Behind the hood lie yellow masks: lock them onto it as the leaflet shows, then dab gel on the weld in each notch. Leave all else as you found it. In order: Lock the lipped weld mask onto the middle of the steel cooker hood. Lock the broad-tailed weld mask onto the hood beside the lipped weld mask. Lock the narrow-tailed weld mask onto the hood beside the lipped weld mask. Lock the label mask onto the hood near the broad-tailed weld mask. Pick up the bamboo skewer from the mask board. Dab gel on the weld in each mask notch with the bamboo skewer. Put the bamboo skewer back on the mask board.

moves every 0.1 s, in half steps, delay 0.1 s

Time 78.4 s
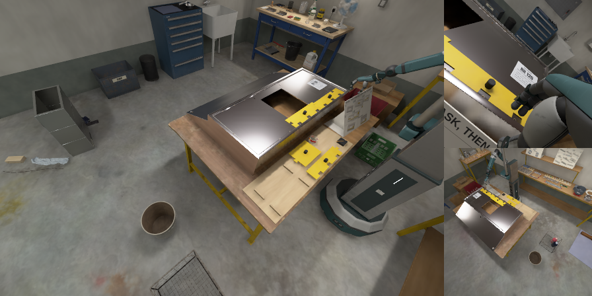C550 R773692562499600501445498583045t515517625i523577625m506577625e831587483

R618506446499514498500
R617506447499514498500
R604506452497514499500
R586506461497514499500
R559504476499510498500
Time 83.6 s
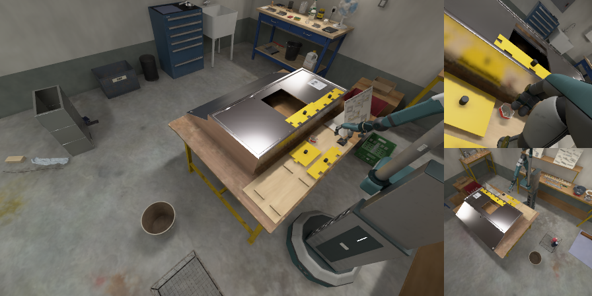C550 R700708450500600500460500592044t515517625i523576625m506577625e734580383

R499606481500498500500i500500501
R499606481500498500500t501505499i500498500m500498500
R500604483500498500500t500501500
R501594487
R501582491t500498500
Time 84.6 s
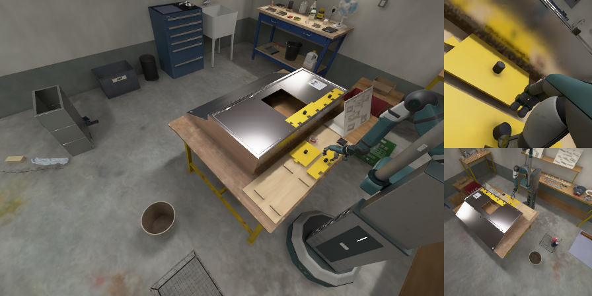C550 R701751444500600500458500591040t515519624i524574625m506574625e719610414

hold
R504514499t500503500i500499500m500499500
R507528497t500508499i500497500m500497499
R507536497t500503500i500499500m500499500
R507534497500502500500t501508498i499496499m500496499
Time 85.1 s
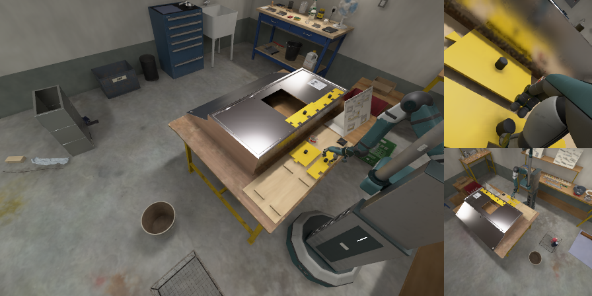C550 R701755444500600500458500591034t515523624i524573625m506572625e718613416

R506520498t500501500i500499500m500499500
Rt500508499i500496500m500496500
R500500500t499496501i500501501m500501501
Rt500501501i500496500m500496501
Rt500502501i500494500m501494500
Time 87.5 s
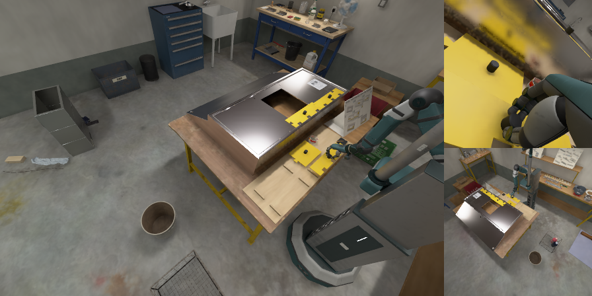C550 R704745445500600500460500592017t515532624i524563625m506564625e721607413

R529390523500510500500t502517494i498491497
R529390525500510500500m499493497
R529390525500508500500
R529390525500508500500t502516495
R529392529500510500500
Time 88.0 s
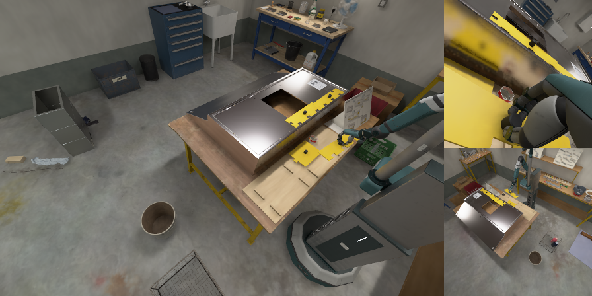C550 R711716451500600501468499595016t515533624i524563625m506564625e734585392

R529396540500510500500
R528416564499510498500
R524438587499510498500
R519464607500510500500
R516482614500510500500
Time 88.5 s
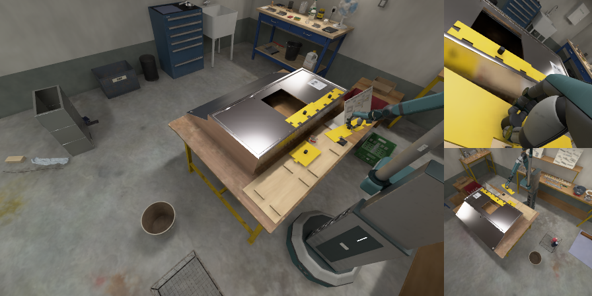C550 R717694467500600500477500597016t515532624i523563625m506564625e741578379

R516490614500508500500
R516490614502506499500
R516490614502506499500
R515492613502506499500
R511492603503506501500
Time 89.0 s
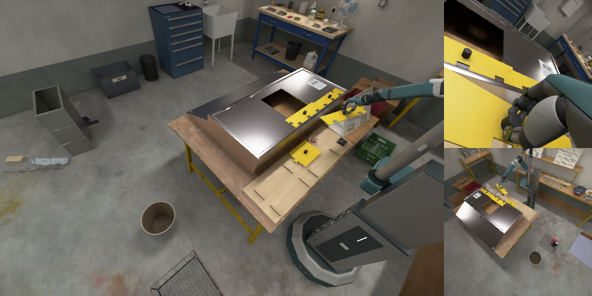C550 R721691498500600499484501599016t515532624i523563625m506564625e741587397

R510492589
R508494563
R507498540502502499500
R503498518
hold
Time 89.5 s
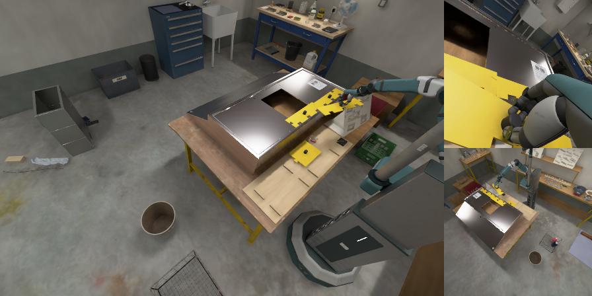C550 R723690516500600499487501599016t515532624i523563625m506564625e741597409

hold
R500500500502500499500
hold
B499500500
B494500500
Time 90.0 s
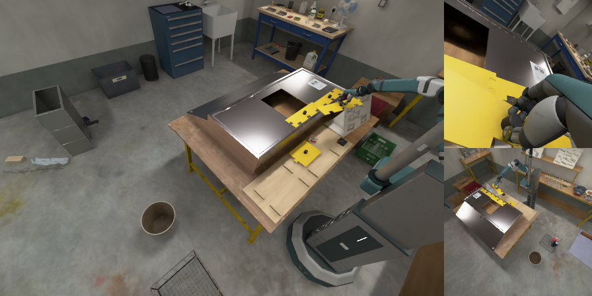C550 R723690516500600500486500599016t515532624i523563625m506564625e741598410

B484500500
B473500500
R496496495 B462500501
B453500501
B445500501
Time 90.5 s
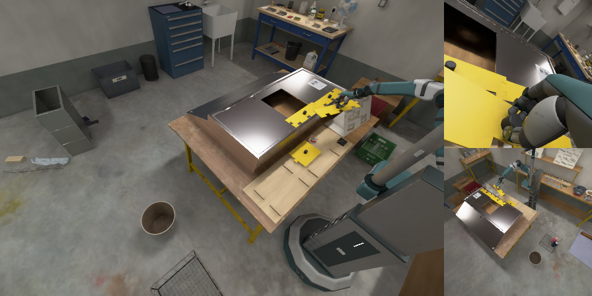C550 R712690508500600500486500599016t515532624i523563625m506564625e732597403

B439500501
Rt501516495i499490497 B434500501
B433500501
B433500501
B435500501
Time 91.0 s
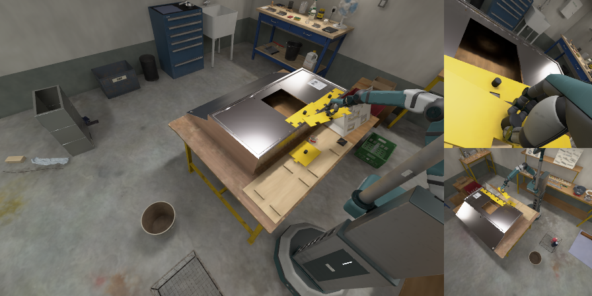C550 R686690486500600500486500599016t515532624i524563625m506564625e707597382

B440500501
B446500501
B454500501
B463500501
B474500500
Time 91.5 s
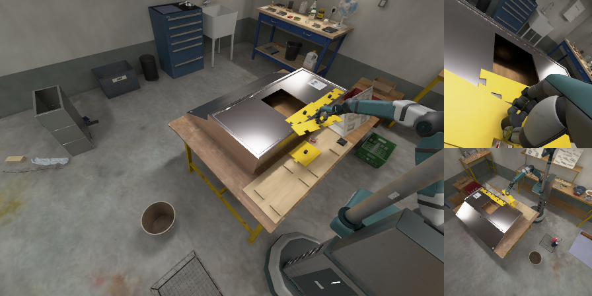C550 R663689467500600500486500599016t515532624i524563625m506564625e683597362

B486500500
hold
hold
hold
R499498498500500500500
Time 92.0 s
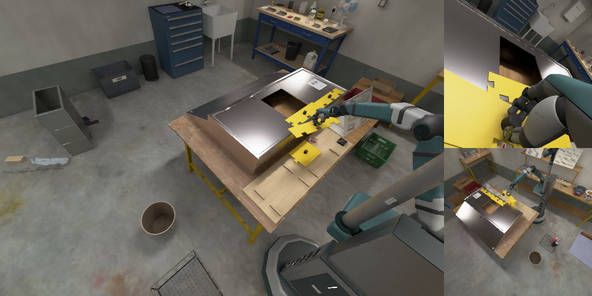C550 R659690464500600500486500599016t515532624i524563625m506564625e678597357

hold
hold
R487502501500498500500
R470506499500496500500
R444514501500492500500
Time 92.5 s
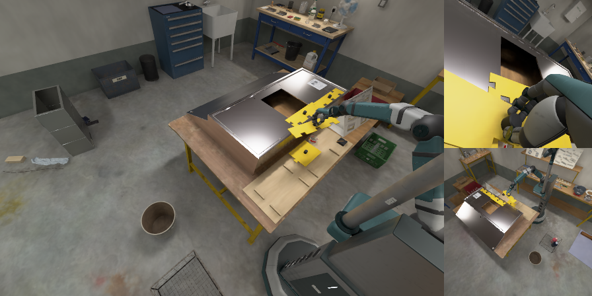C550 R657690464500600500485500599016t515532624i524563625m506564625e677598358

R420522504501488502500
R400528503501486502500
R389530503501484502500
R383532504501484502500
R382532502501484502500
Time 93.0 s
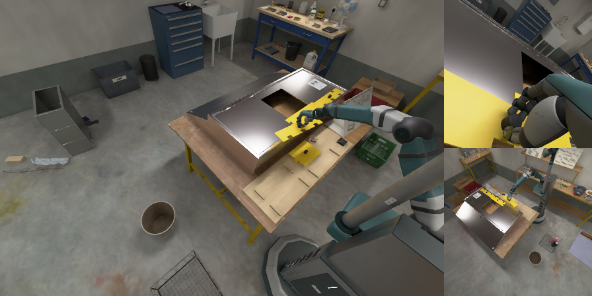C550 R633697465499600500473500596016t515532624i524563625m506564625e669604362

R382530502503484501500
R385532503503484501500
R399538502501488502500
R418542500501492502500
R452538500501496502500
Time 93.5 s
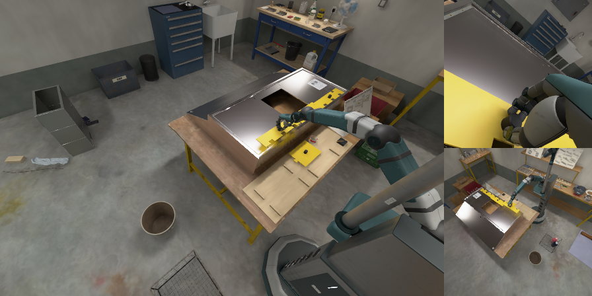C550 R605707466498600500460500592016t515532624i524563625m506564625e655618367

R485530500503498501500
R497516499
hold
hold
hold
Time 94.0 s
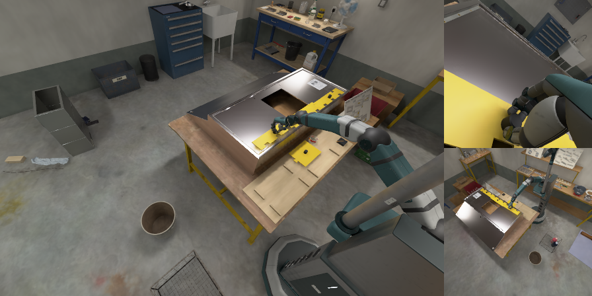C550 R601712466498600501459498591016t515532624i524563625m506564625e652624368

R502498499
hold
R499504498
R499512496
R500516496t503516495i498490497
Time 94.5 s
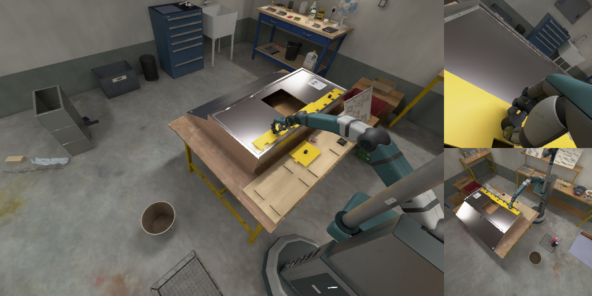C550 R601713466498600501459498591016t515532624i524563625m506564625e652624368

R501512493501502502500
R505506491
R507502491
R508502493
R504506494
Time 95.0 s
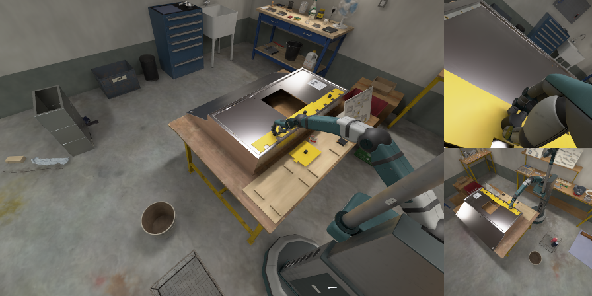C550 R601716464497600501459498591016t515532624i524563625m506563625e652624368

R502508499
R501506502
R503506501
R503506503
R505506502
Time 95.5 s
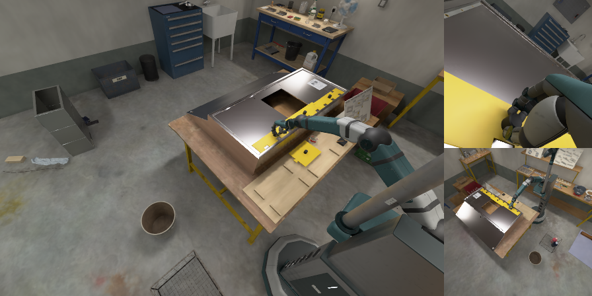C550 R602717464497600501459497591016t515532624i524563625m506563624e652624368

R505506502497502499500
R505506502
hold
Rm500495499
hold
hold
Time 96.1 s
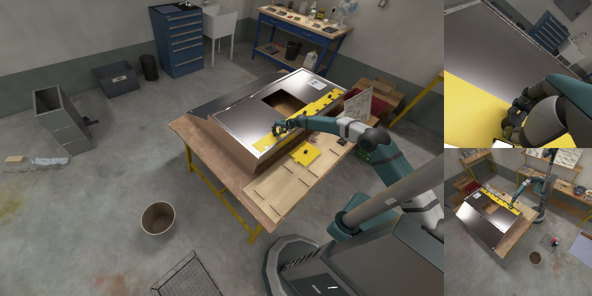C550 R603717465497600500460499592017t515532624i524563626m506564625e653624369

Rt501508498i499495499m500497499
Rt499500500i500499500m500500499
Rt500498500i500502500m500502500
R500504500t500496500i500504500m500504500
Rt500496500i500504500m500504500
R500500500
Rt500498500m500501500
Rt500498500
R500490500t500496500i500503499m500503500
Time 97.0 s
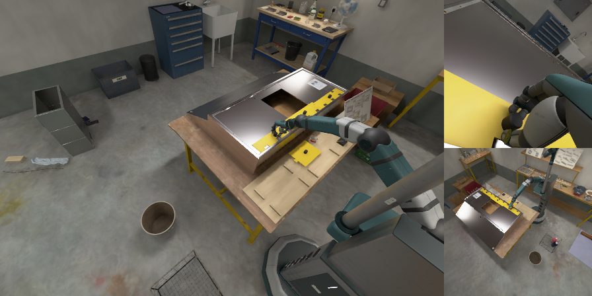C550 R603718465497600500460499592026t515527624i524568626m506568625e653625369

R500478500
R515460494t500493500i500506500m501506500
R538444487501502497500
R569444479501506497500t500494500i500505500m500505500
R600460471499510496500
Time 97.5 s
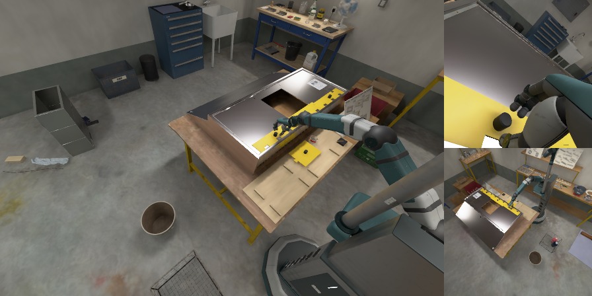C550 R606710463498600501461498592038t515520624i524574625m507574625e655618366

R619486463499512496500i500503500m500503500
R627510462499516498500
R633528462499518498500
R635536461497520499500
R628538464497520499500
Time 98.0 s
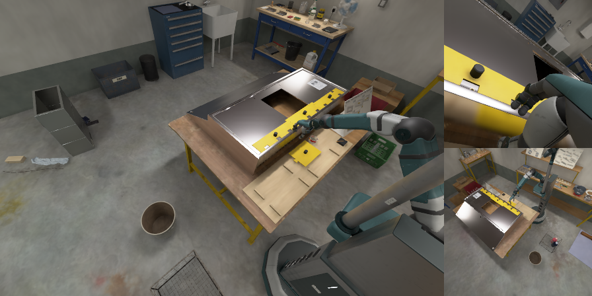C550 R637708454499600501472498596045t515517624i524577625m507578625e668602360

R612536468499518498500
R587526476499514498500
R561518484499510498500
R536510492
R516504496
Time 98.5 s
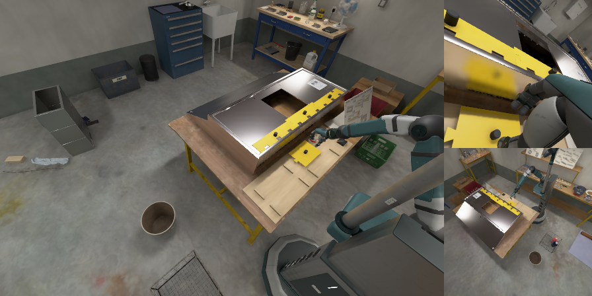C550 R662716447500600501487499599045t515517624i524577625m507578625e678599359

hold
hold
hold
R504508505499506503500i499499500m500499500
R506516510496510506500t500501500i499500500m500500501
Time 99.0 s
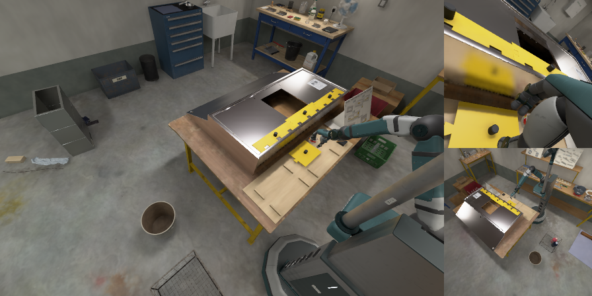C550 R664716446500600501488499599045t515517624i524577625m507578625e679599359

R510532520496518510500t501506500i499498500m500498500
R513544527493526516500t500503500i500497500m500497500
R517558536493534520500t501505500m500497499
R519568542492538523500t500501500i501497500m500496500
R520576544492540523500t500504500i500498500m500498500
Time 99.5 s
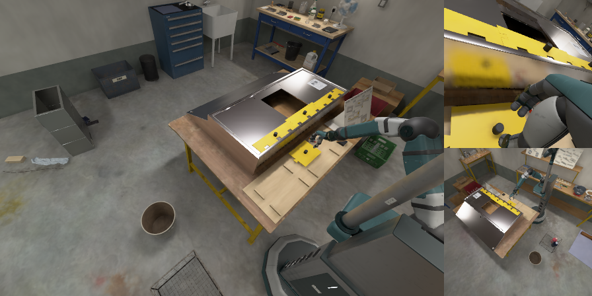C550 R667728453486599496510505599038t515521624i524574625m507575625e680607366

R521580541492540523500t499500500i500498500m500498500
R516578530494530517500t500504500i500498500m500498500
R511572517497518510500t500499500i500501500m500501500
R507554508500508504500i500499500m500500501
R505534502
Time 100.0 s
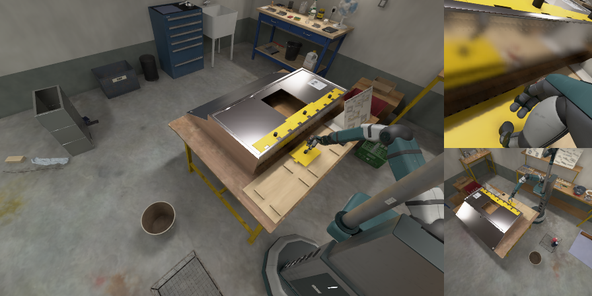C550 R669748461470595495535515593034t515524624i524572625m507573625e682627377

R502514499i500499500m500499500
hold
hold
hold
R503516501t500502500i500499500m500499500
R503530501t501507499i500497500m500496499
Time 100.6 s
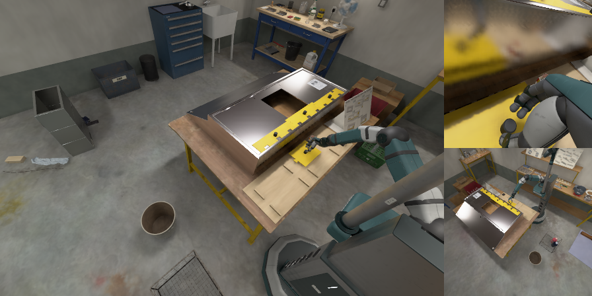C550 R670750461470595496535515592034t515522624i524571625m506572625e682630378

R503538501503502501500t500502500i500499500m500499500
R504534500t500508499i500496500m500496499
R504522499t500501500i500499500m500499500
Rt500508498i499495499m500496499
Rt500496501i500501500m500501501
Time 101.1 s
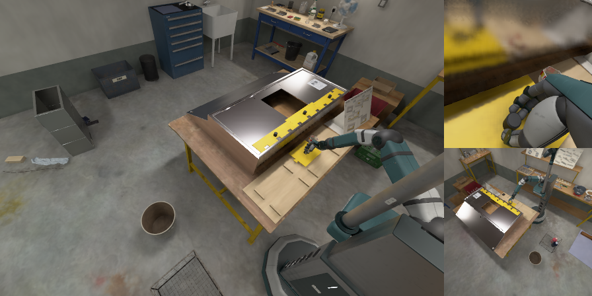C550 R670758462470595497536514592024t515529623i524568625m506568625e682636380

Rt500501501i500496500m500496501
Rt500495502i501502501
Rt500497500m500495500
Rt500506499i500497500m500497499
Rt501515496i499492498m500495497
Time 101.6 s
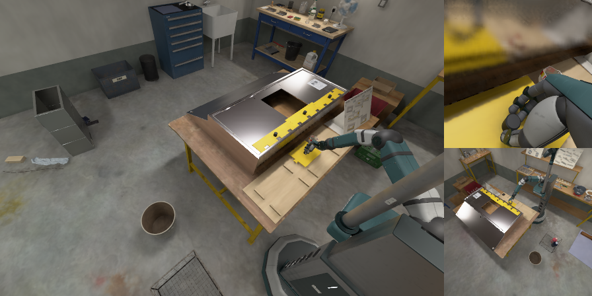C550 R670758462470595497536514592024t515526624i524568626m506564626e682636380

Rt502520494i498490497m499493496
Rt501514496i499494498m499493497
Rt501510498i499496499m500493498
hold
Rt501510497
hold
hold
hold
R497500499
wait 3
R497486499
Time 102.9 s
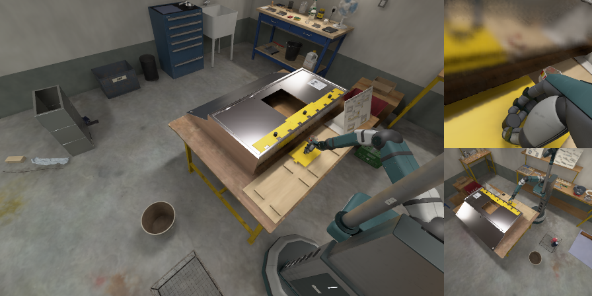C550 R670758462470595497536514592018t515531624i523564625m507564625e682636380

R499468498
R502438488t501511497i500495498
R508412477
R511394463t501513496i499494498
R512388454500502500500t501515495i499493498m499492496
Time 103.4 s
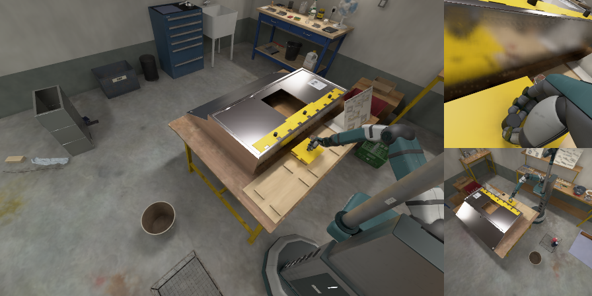C550 R671744458470595498536514592017t515531624i524564625m507564625e683625376

R512386450t501516495m499491496
R514386449498502501500i499492498
R514386449
R514386449498502501500
R513386445498502501500
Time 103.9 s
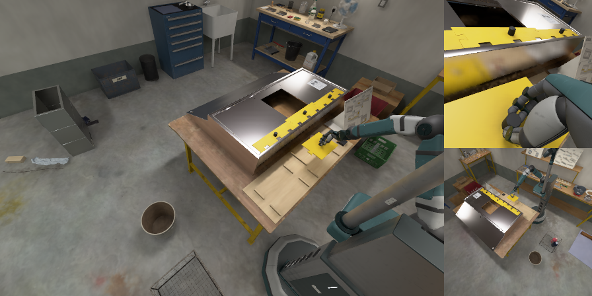C550 R675714445470595499538513592016t515532623i524564625m506564625e685599360

R510390440498502501500
R506408424
R501428407
R493452391498498501500
R487470382498496501500
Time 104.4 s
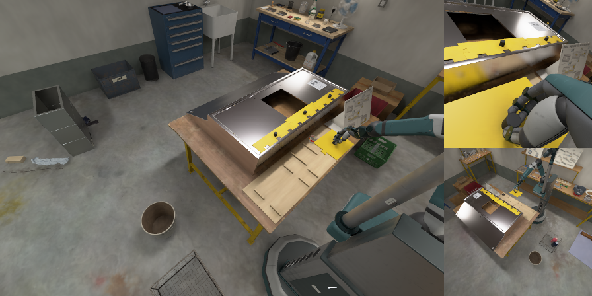C550 R677690425470595499539513591016t515532623i524564625m506564625e686580334

R487482387497496499500
R488486399497496499500
R491490428
R493492455498498501500
R496496478
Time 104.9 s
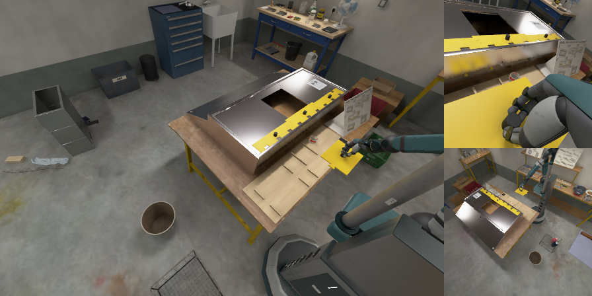C550 R675686400470595498537513592016t515532623i524564625m506564625e686573310

hold
hold
hold
B501500500
B504500501
B509500502
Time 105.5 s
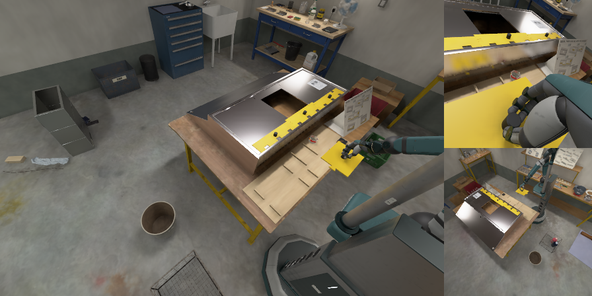C550 R674686398470595497536514592016t515532623i524564625m506564625e686573307

B515500502
B520500503
B524500504
B529500505
B534500505
